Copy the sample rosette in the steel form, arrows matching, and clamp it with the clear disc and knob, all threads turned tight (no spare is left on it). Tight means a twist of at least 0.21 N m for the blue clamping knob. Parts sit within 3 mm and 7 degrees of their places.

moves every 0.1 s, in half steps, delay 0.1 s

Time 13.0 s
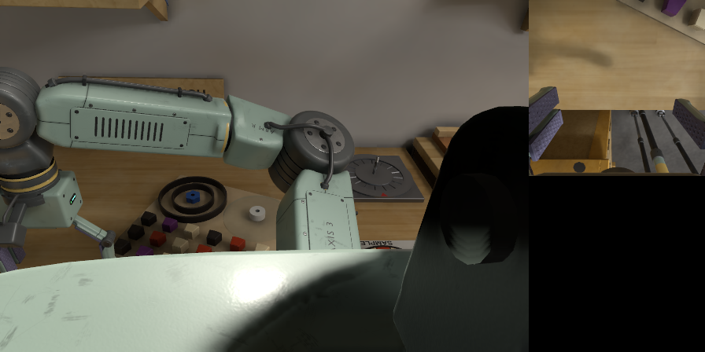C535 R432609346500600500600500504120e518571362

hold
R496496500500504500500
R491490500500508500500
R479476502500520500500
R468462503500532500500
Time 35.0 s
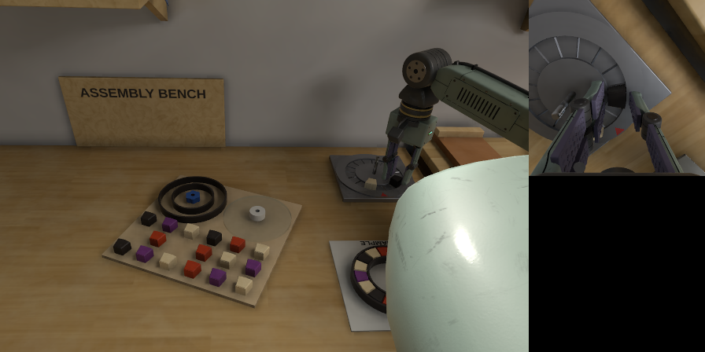C535 R581624434500600500574500433029e626579358

R457468482499448498500
R435478473499428498500
R416490467500414500500
R411498467498410501500e478506523
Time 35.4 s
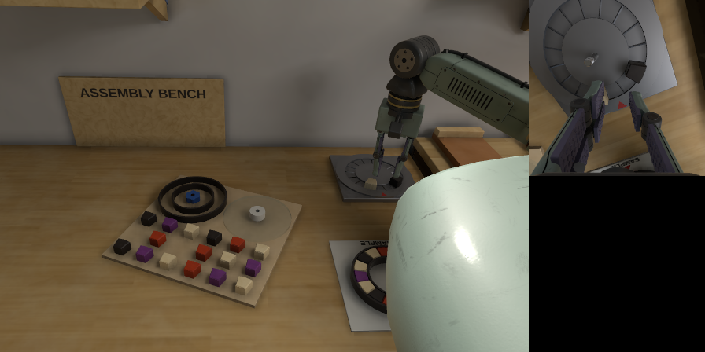C535 R571618430501600500595499468029e624576359

R410500465498406501500e474504524
R407500462500404500500e469502527
R407502462500404500500e466486522
R407500462498404501500e462482522
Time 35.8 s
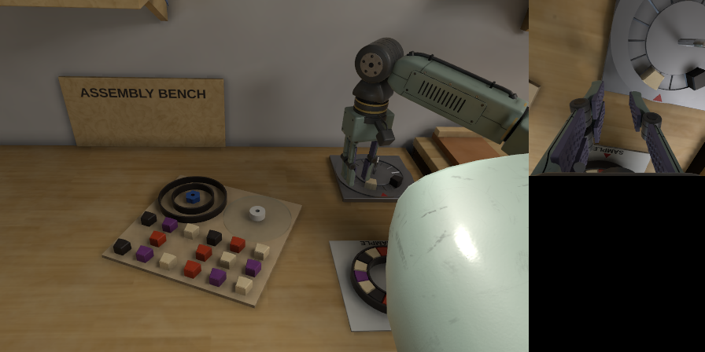C535 R552618423501600500594499533029e619577364

R409500463498406501500e458496528
R409502463498404501500e455512534
R409502463500404500500e450512534
R409500463500406500500e447512533
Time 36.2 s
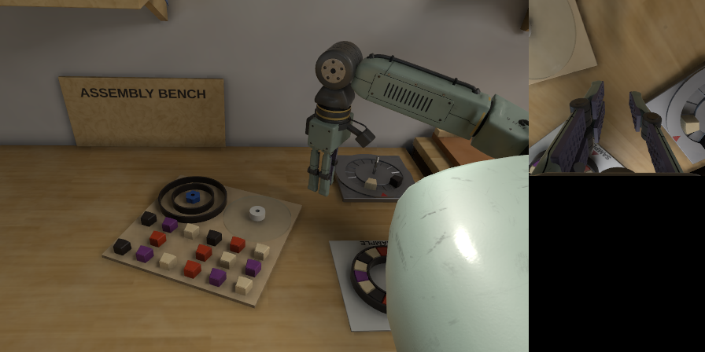C535 R533618415501600500552500585029e610576370

R408498464498406501500e441500530
R408500464498406501500e440484524
R409502463498404501500e439488522
R408500461501404502500e432500526
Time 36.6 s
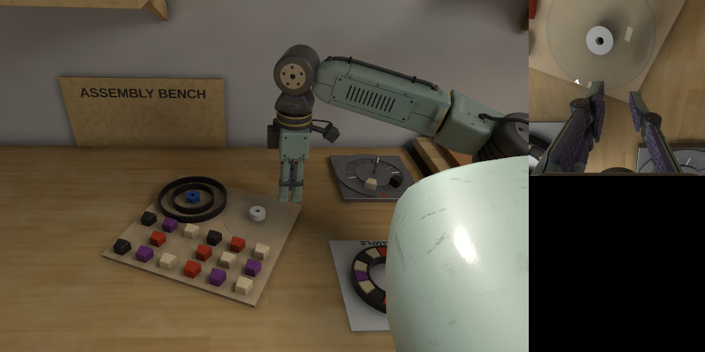C535 R514618408501600500488500599029e598576376

R409500463501404502500e426510526
R409500463500406500500e424510523
R409500463498406501500e421512520
R407500462498404501500e417514518
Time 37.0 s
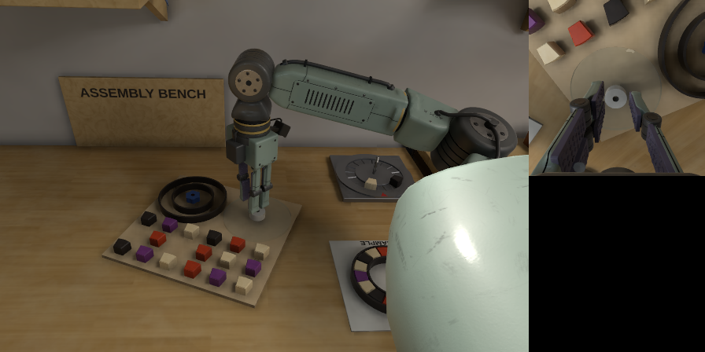C535 R495618400501600500428501569029e584576381

R409500463500406500500e419494508
R407502462501404502500e420482501
R408500464501404502500e419490499
R408500464499404503500e414506499
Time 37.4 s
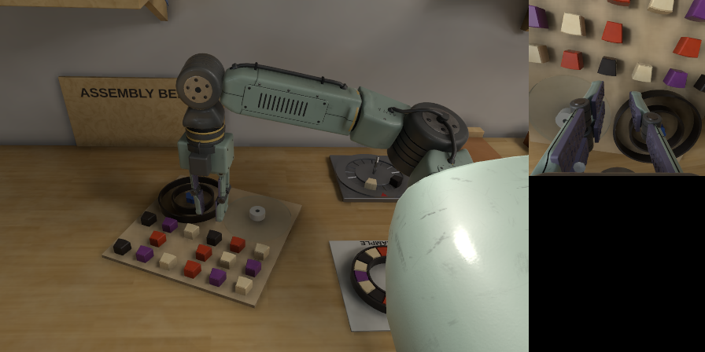C535 R476619393501600500400501509029e566576383

R412502464498406501500e412512495
R412502464500406500500e410512490
R409500463501406502500e410510485
R412502464501410502500e414510481
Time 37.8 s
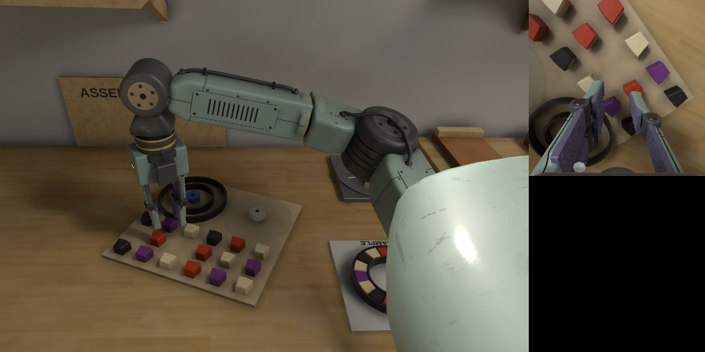C535 R458619385501600500417501445029e547577382

R421504468501418502500e424506478
R435508475500432500500
R454510481500450500500
R474514489501470502500
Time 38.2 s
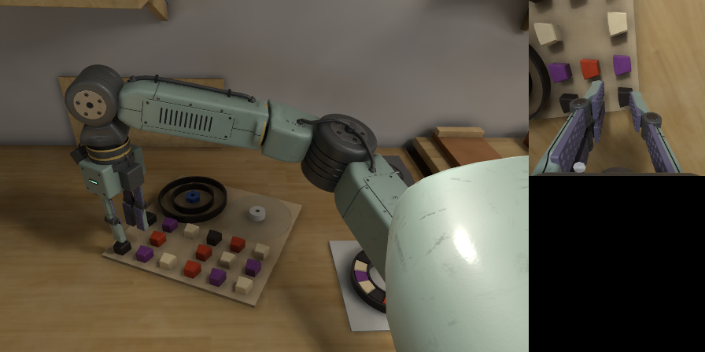C535 R442620379501600500457500410029e531579378

R488512495501484502500
R496506500
hold
hold
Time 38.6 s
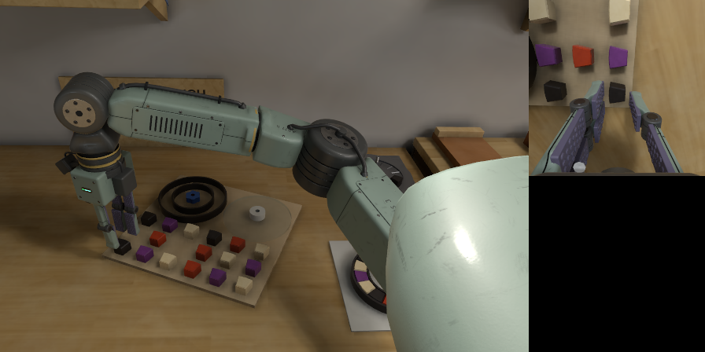C535 R440622378501600500467501406029e528580377

hold
R500506500498502501500
R500512500498504501500
R502522499
R502528499
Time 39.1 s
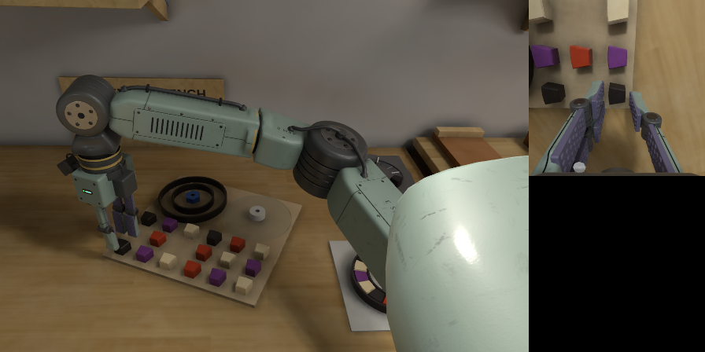C535 R440623378500600500465500406029e528581377

R500526500
R500518500
R500508500e503496501
hold
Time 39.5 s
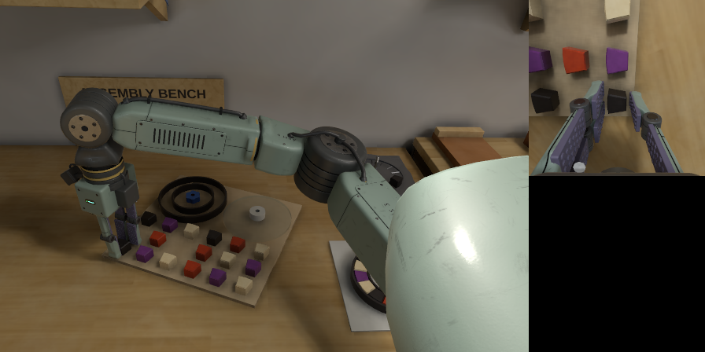C535 R440628378500600500465500406029e528584378

hold
R500500500500502500500
hold
hold
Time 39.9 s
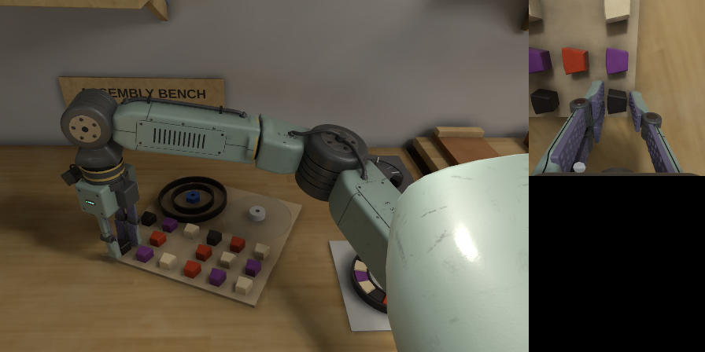C535 R440628378500600500465500406029e529583378

R500500500500500500489
hold
hold
hold
R500498500500500500495
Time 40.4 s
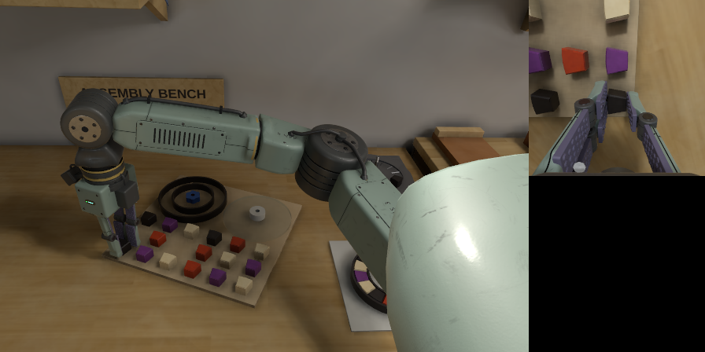C535 R440628378500600500465500406022e529583378

R500488500
R503474501500502500500
R517462507500516500500
R536458518500536500500
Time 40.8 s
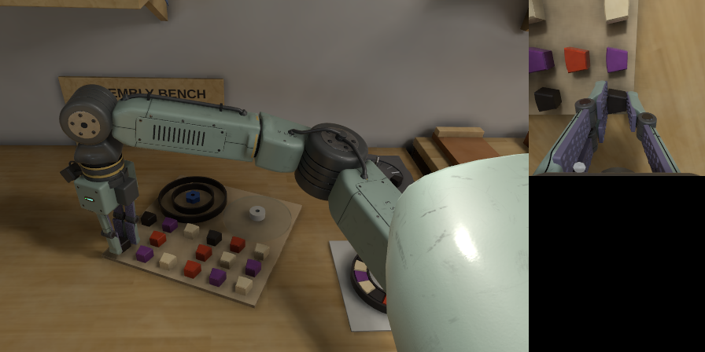C535 R440625378500600500464500407021e529582378

R563468531500556500500e560478517
R583482541500572500500e579484523
R593494542499578498500e590490522
R597496545499580498500e597492518
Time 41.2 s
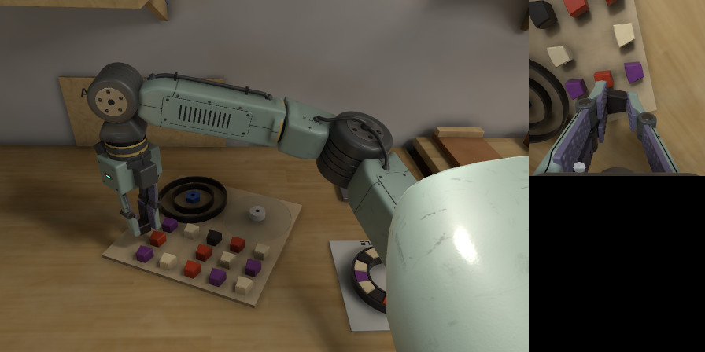C535 R451619383500600500434500425021e540578381

R594498544499578498500e591494512
R594500544499580498500e591496507
R597500545499582498500e593492502
R595498546500580500500e589490498
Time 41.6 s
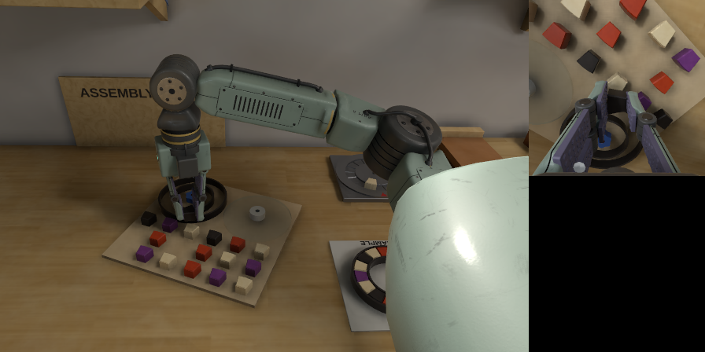C535 R471619392500600500404500473021e559577384

R595498546500580500500e588488491
R594500544499580498500
R594500544499578498500
R595498546499580498500e578490481
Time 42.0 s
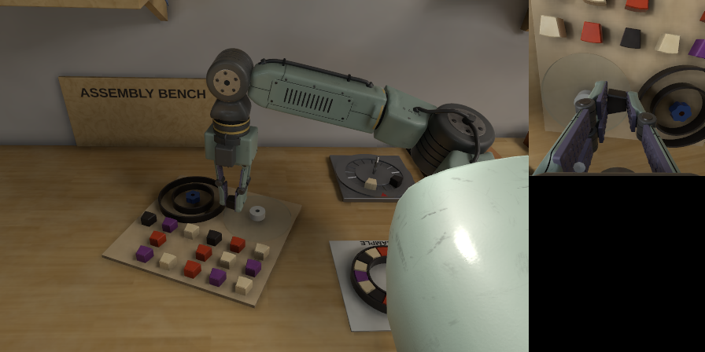C535 R491618402500600500404500529021e578575382

R597498545500582500500e578488476
R594500544502580499500e570486474
R594500544501578497500e565492474
R595498546499580498500e560490472
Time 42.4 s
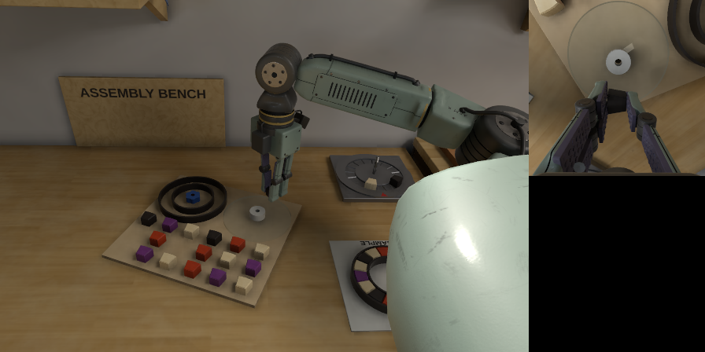C535 R511618411500600500435500576021e593574377

R595498546500580500500e557490471
R595500546500580500500e552488469
R594500544500578500500e547488469
R594498544499578498500
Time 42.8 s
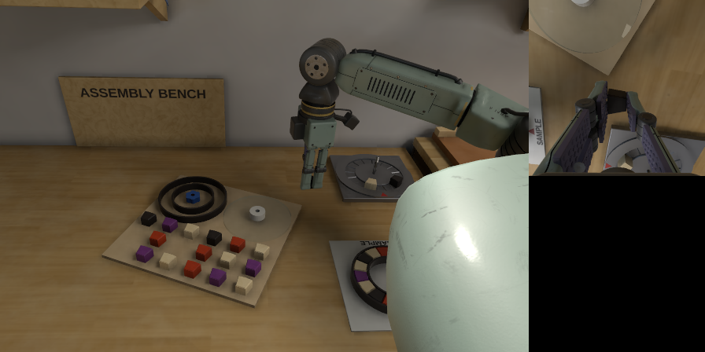C535 R530618420500600500487500599021e605572371

R593498542501578497500
R594500544502578499500e532490475
R581504540502568499500
R567506531500556500500
